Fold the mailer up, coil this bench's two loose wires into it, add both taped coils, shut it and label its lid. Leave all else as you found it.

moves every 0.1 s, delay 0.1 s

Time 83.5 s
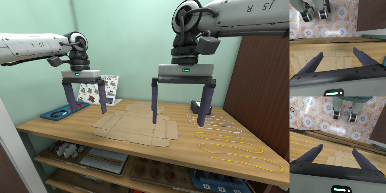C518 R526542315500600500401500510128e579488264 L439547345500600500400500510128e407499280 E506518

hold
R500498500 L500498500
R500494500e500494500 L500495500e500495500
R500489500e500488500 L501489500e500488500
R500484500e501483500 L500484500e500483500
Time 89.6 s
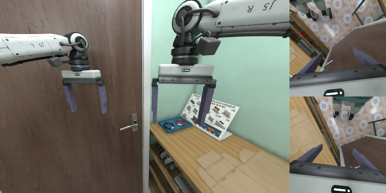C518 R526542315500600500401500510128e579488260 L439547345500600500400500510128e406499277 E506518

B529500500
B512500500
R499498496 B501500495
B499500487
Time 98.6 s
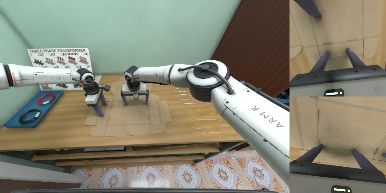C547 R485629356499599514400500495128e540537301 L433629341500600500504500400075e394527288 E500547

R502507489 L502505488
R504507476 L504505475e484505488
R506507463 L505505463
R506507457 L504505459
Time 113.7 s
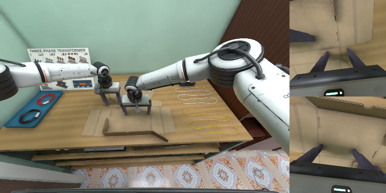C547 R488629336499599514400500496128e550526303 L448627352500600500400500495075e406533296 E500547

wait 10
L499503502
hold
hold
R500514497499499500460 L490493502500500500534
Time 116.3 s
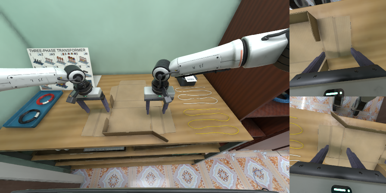C547 R516611324499600501400500495076e579514298 L432622334500600503400500496109e384527279 E500547

R512494453e516484489 L548507505506500501500
R512496453498500500500e516488490 L550507506506500500500
R512500455497500502500e518492490 L549506504504500499500
R514509459495500504500 L544506502503500499500
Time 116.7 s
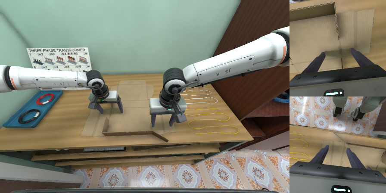C547 R522609304499600500400499495076e587506293 L452625336499599511400499495109e394528288 E500547

R515519465493500506500 L537506502
R513529475493500506500 L524508501501500500500
R509534484494500504500 L512510500501501500500
R504531492e506526505 L504512499
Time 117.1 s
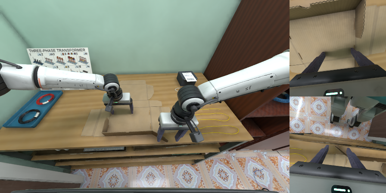C547 R528620290491599490401490496076e598514291 L466628336499599514400499496109e406530295 E500547

R502524500500500501500e506525503 L500513499
R509512513504500501500e512517496 L499513498
R516501527508501500500e523511488
R514494539512502500500
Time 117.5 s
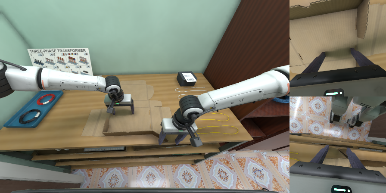C547 R531627293490599494401489496076e601521291 L466629337499599515400500496109e406531296 E500547

R506493545513502500500
R489492545510501500500
R473494539505500500500
R461496524
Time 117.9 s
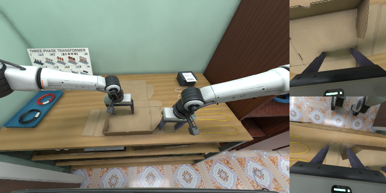C547 R530623311489599509401490496076e603522290 L466629337499599515400500496109e406531296 E500547

R455498509
R459501495e464500516
R467503487
R478504483
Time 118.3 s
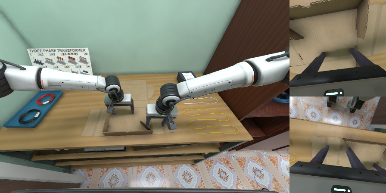C547 R511623312490599510401490496076e585522299 L466629337499599514400500496109e406531296 E500547

R486504483
R493502490
hold
R500501501
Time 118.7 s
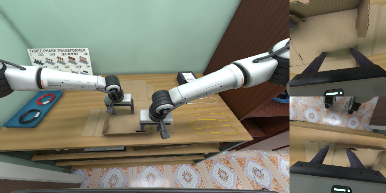C547 R507624307490599510401490496076e581523300 L466629337499599515400500496109e406531296 E500547

hold
hold
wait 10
R500501502
hold
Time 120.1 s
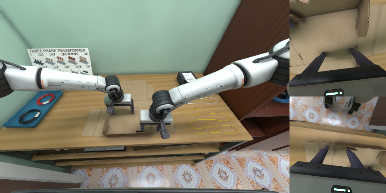C547 R507624307489599510401490496076e581523300 L466629337499599515400500496109e406531296 E500547

hold
hold
R507500511
R516498521
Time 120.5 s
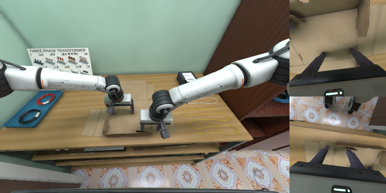C547 R508624307489599510401490496076e581523300 L466629337499599515400500496109e406531296 E500547

R525497522
R530498517
R531500510
R529501506
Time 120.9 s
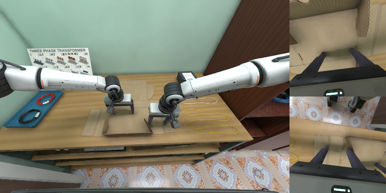C547 R519623315489599510401489496076e591522297 L466629337499599515400500496109e406531296 E500547

R524501513499500498500e515496492
R521501525498500497500e505497497
R520502537497500496500
R521502543497500495500
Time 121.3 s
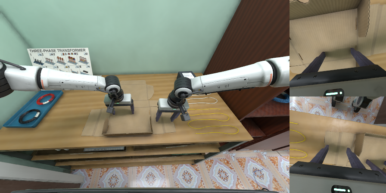C547 R529623323492599508400492496076e598522293 L466629337499599515400500496109e406531296 E500547

R521502546497500494500
R520502547497500494500
R520502547497500495500
R520502545497500495500
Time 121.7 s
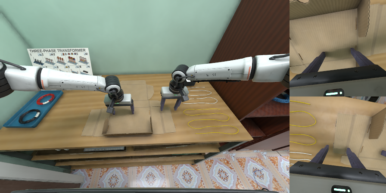C547 R538623342499600503400500496076e593525296 L466629337499599514400500496109e406531296 E500547

R515506536498500495500
R509511525
R504515514
R500515506501500499500
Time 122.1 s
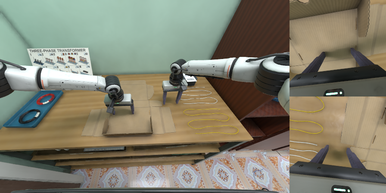C547 R544626355504600500400504496076e584531300 L466629337499599514400500496109e406531296 E500547

R495510502
R493504501
R493501501
R493501501
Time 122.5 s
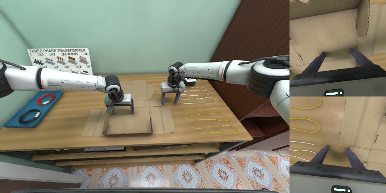C547 R542629356505600500400505496076e581534301 L466629337499599515400500496109e406531296 E500547

R493501501
hold
hold
R494495501500500503500
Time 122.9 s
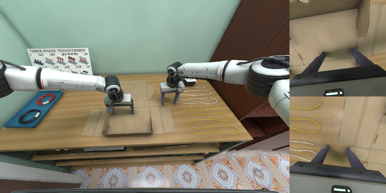C547 R542629356506600501400506496075e580534301 L466629337499599515400500496109e406531296 E500547

R493488501500500505500
R490484501499500507500
R488484501499500508500e508492497
R484484501500500509500e508491497
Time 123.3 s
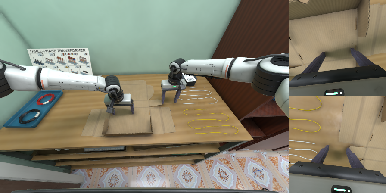C547 R541624356501600500400501496074e582532300 L466629337499599515400500496109e406531296 E500547

R480485501500500510500
R473488500500500509500
R466492499500500507500
R456496499499499505500
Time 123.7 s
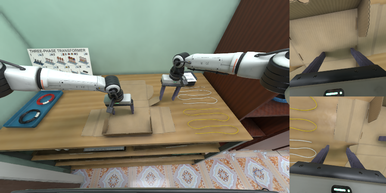C547 R534616356490599500401490496074e585529300 L466629337499599515400500496109e405531296 E500547

R455501499499500501500
R458503500500501498500
R461509500501500496500
R467517500501500494500
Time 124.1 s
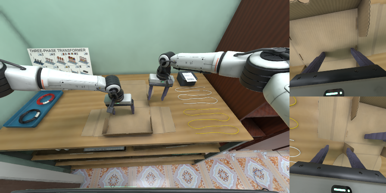C547 R515617355489599499401489496076e574530302 L466629337499599515400500496109e406531296 E500547

R474523500500500494500
R483523500500500494500
R490520501500500495500
R495512502500500497500
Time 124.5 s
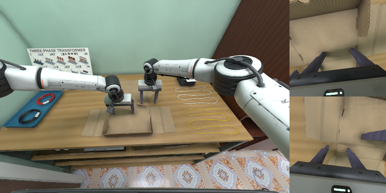C547 R506625354498600500400498496076e558535304 L466629337499599514400500496109e406531296 E500547

hold
hold
hold
hold
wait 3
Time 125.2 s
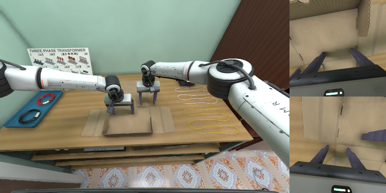C547 R505627354500600500400500496076e555537303 L466629337499599514400500496109e406531296 E500547

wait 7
R505489502500500500460
R511477502500501500460
R520473503500508500460
R526478502500515500500e523478500
